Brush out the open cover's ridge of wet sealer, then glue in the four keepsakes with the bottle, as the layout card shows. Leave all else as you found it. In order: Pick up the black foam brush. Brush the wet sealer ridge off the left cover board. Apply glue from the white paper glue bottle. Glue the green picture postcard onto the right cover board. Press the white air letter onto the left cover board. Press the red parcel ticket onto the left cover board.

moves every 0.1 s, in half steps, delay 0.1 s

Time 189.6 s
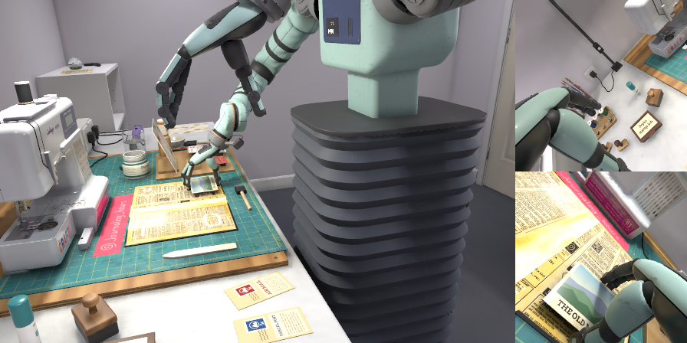C521 R460602502500600500402500479067t513500604i518579606m504579605e502536576 L490523361500600500597500523081t513510603i518411604m503411605e583472346

Rt500499500i500499500
Ri500501500m500501500
Rt500498500i500502500m500502500
Rt500498500i500503500m500503500
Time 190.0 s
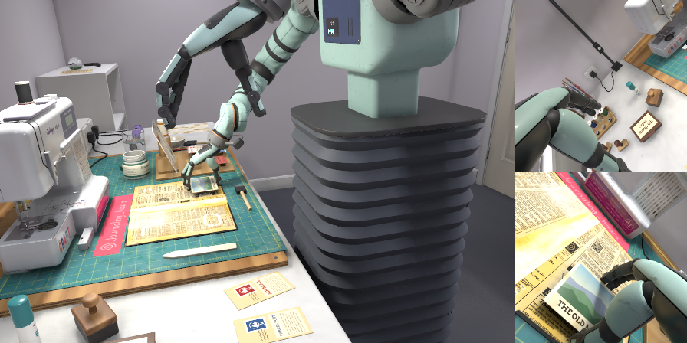C521 R460602502500600500402500479068t512498604i518579606m504579605e502536576 L490523361500600500597500523081t513510603i518411604m503411605e583472346

Rt500497500i500503500m500504500
Rt500497500m500505500
Rm500505500
hold
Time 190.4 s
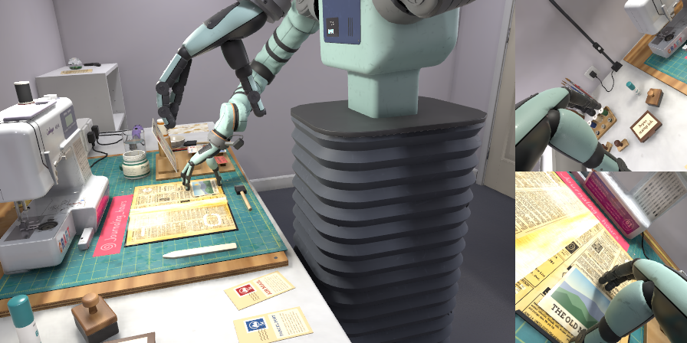C521 R460602502500600500402500479076t512495604i518583606m504583605e502536577 L490523361500600500597500523081t513510603i518411604m503411605e583472346

hold
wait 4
R500494500m500499500
R500488500
R500486502
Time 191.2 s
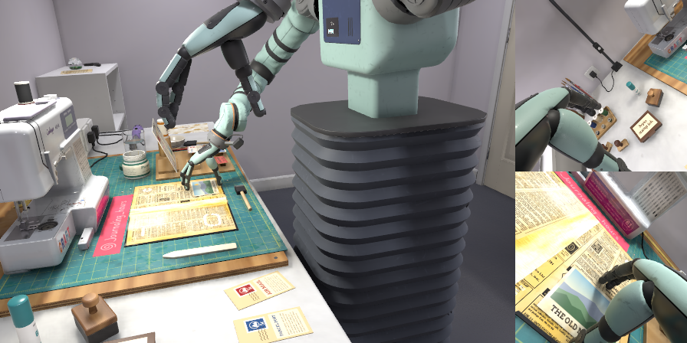C521 R459601502500600500402500479077t512494604i518583606m504585605e502536576 L490523361500600500597500523081t513510603i518411604m503411605e583472346

R502490502i500501500
hold
Ri499501500
R500498502
Rt500506500i500495500m500494500
Rt500512500i500489500m500489500
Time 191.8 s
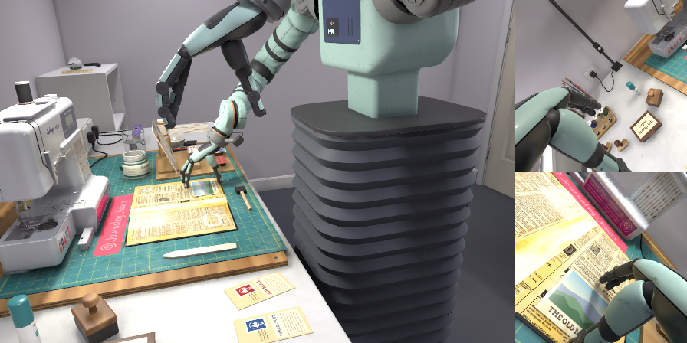C521 R459600502500600500402500479078t512494604i518584606m504584605e502535577 L490523361500600500597500523081t513510603i518411604m503411605e583472346

Rt500512500i500489500m500488500
Rt500511500i500490500m500489500
Rt500503500i500499500m500498500
Rt500503500i500499500m500499500
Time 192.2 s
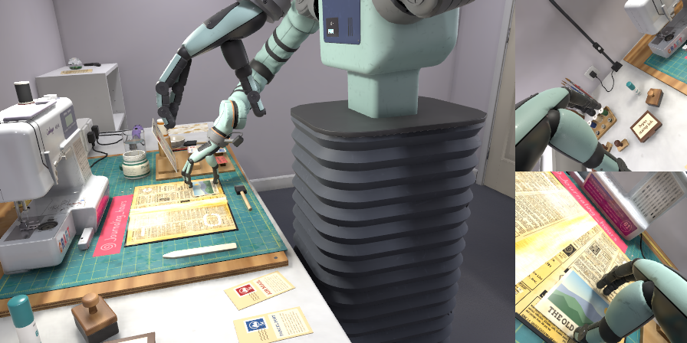C521 R459600502500600500402500479053t512507604i518572606m504572605e502535577 L490523361500600500597500523081t513510603i518411604m503411605e583472346

Rt500502500i500497500m500498500
Ri500499500m500498500
Rt500502500
Rt500501500i500500499
Rt500502500i500498500m500499500
Rt501500500i500499500
R502500502t500499500i500499500
R504502504t500499500
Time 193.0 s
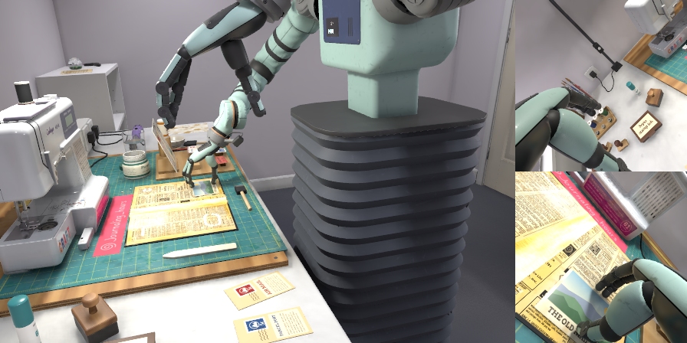C521 R459600502500600500402500479045t513511605i518569606m504569605e502535577 L490523361500600500597500523081t513510603i518411604m503411605e583472346

R504504504
R504504504
R504504504
R504504504
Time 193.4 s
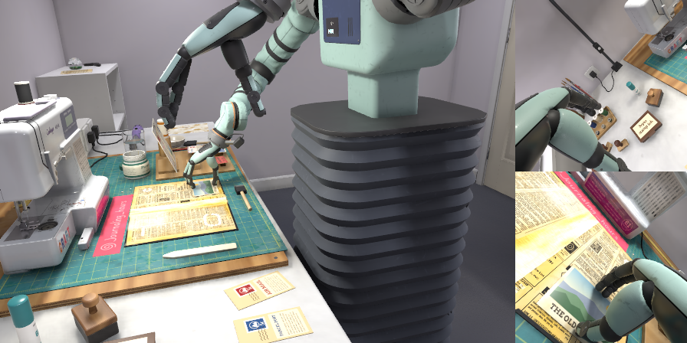C521 R460601503500600500402500479046t513510605i518568605m504569605e503536577 L490523361500600500597500523081t513510603i518411604m503411605e583472346

R504504504
hold
hold
Ri500499500m499499500
hold
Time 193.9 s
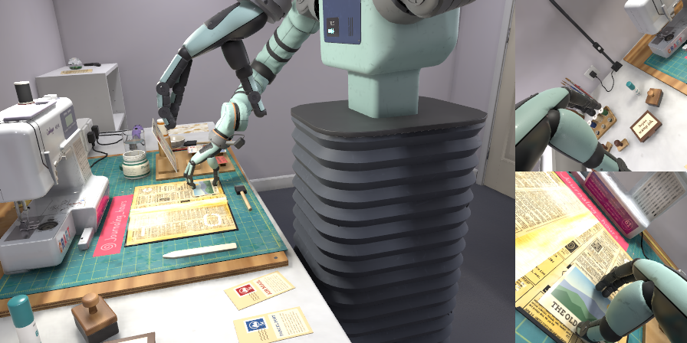C521 R460602503500600500402500479046t513511604i518569605m504569605e503536577 L490524361500600500597500523081t513510603i518411604m503411605e583471346

hold
R502484504t500493500i500506500m500505500
R503464508t500488500i500511500m500511501
R498452524t500491500i500509500m500509500e492470527
R492454547i500504500e495454542
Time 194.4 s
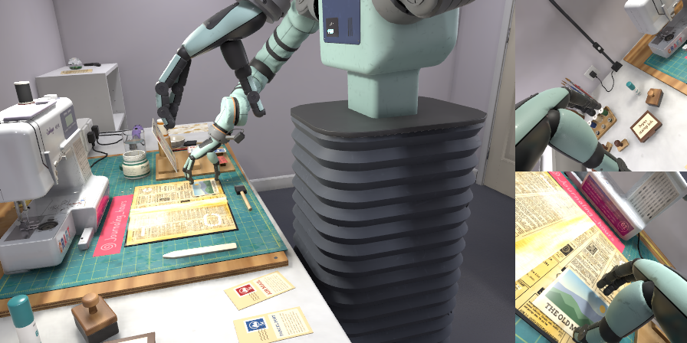C521 R460597504500600500402500479061t513503605i518576605m503576606e503534579 L489523361500600500597500523081t513510603i518411604m503411605e583471346

R488468573t500499500m500501500e506444554
R483484592500502500500e517438559
R482492602e520434557
R482492604e522432552
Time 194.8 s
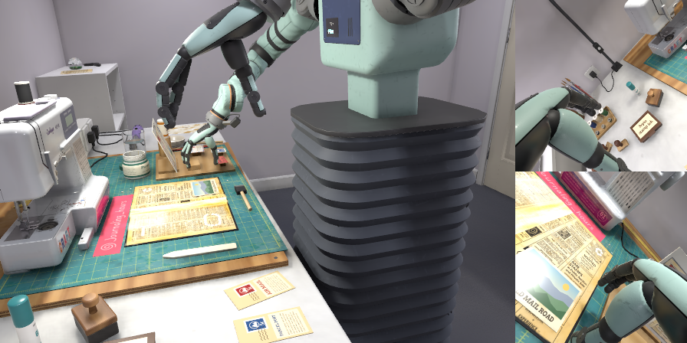C521 R457591521500600500402500480065t513500605i518578605m503578606e504522590 L490523361500600500597500523081t513510603i518411604m503411605e583472346

R482492602e523434544
R480492602e521436536
R480492602e520440531
R482492602e520444525
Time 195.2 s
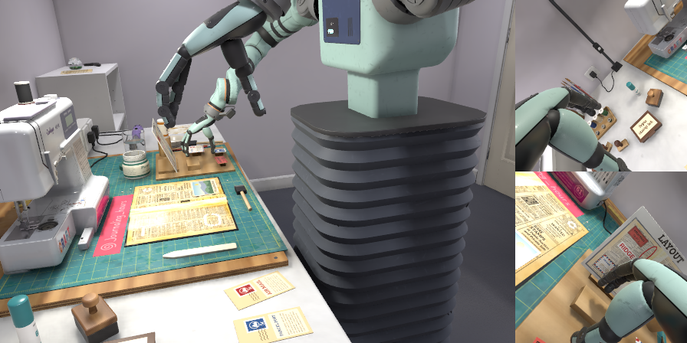C521 R452590544500600500402500480065t513500605i518578605m503578606e509507600 L490523361500600500597500523081t513510603i518411604m503411605e583472346

R482490602500502502500e516446519
R482492602e513456513
R483494598
R485492589
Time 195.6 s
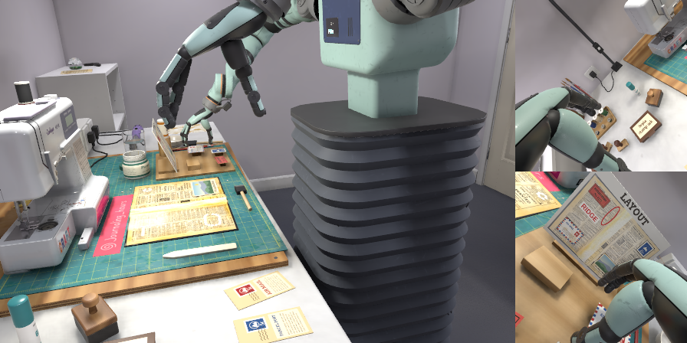C521 R448589566500600500402499480065t513500605i518578605m503578606e513496605 L490523362500600500597500523081t513510603i518411604m503411605e583472346

R487492567
R491494545
R496496522
R500496506
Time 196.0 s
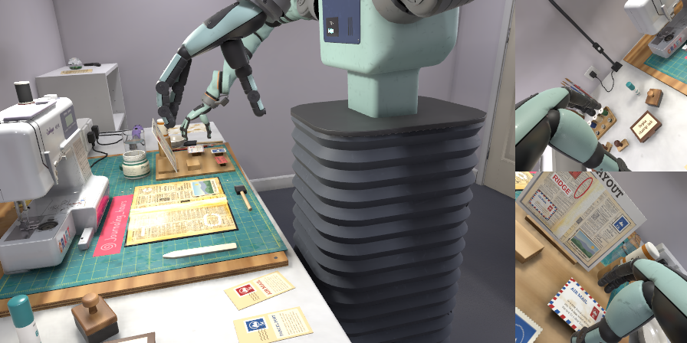C521 R445588580500600500402499480065t513500605i518578605m503578606e514491605 L490523362500600500597500523081t513510603i518411604m503411605e583471346

hold
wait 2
R502498500
hold
R504498498
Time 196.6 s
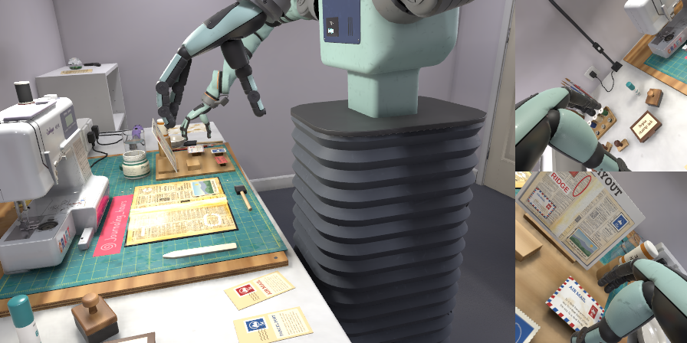C521 R445588580500600500402500480065t513500605i518578605m503578606e514491605 L490523362500600500597500523081t513510603i518411604m503411605e583471346

hold
hold
hold
R498512498
R492528497
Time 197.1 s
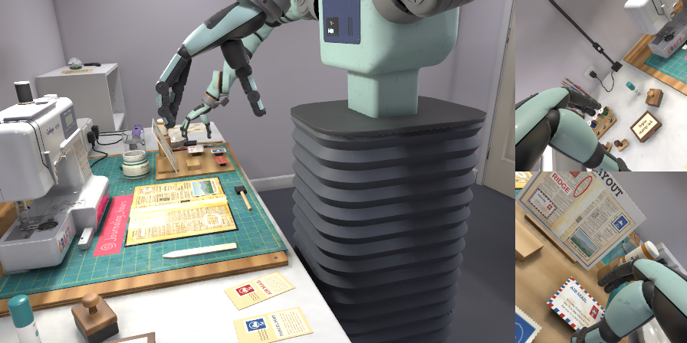C521 R445588579500600500402499480065t513500605i518578605m503578606e514491605 L490523362500600500597500523081t513510603i518411604m503411605e583471346

R492536497500502500500
R494538496
R498532498
R502522500
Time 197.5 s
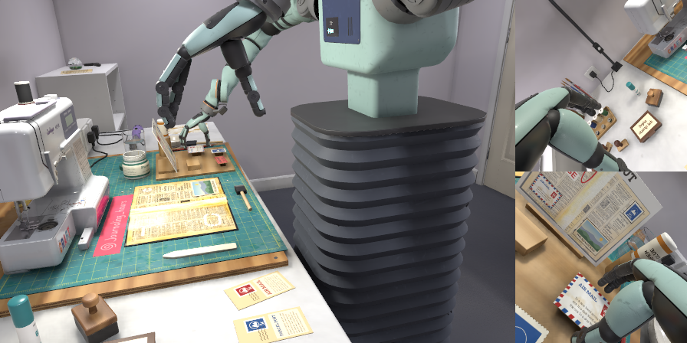C521 R443596579500600499402500481065t513500605i518578605m503578606e512499604 L489523362500600500597500523081t513510603i518411604m503411605e583471346

R504510500
hold
hold
R500498500
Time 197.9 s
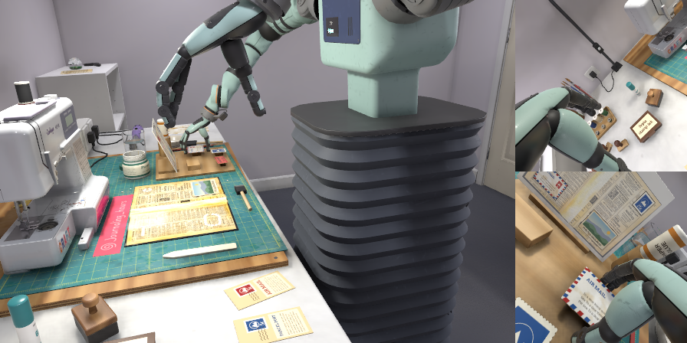C521 R443600579500600500402500481065t513500605i518578605m503578606e512502603 L490523362500600500597500523081t513510603i518411604m503411605e583471346

hold
Rt500502500i500498500m500498500
Rt500504500i500495500m500495500
Rt500504500
Rt500504500i500495500m500495500
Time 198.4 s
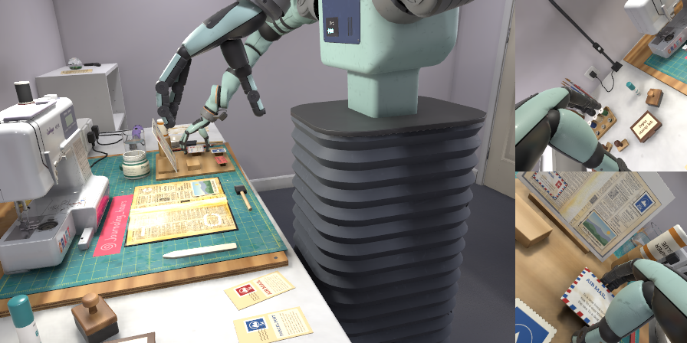C521 R443600579500600500402500481062t513502605i518576605m503576606e512502603 L490523362500600500597500523081t513510603i518411604m503411605e583471346

Rt500501500i500499500m501500500
Rt500501500i500499500m500499500
Rt500501500i500499500m500499500
Rm500499500
hold
Rt500502500m500499500
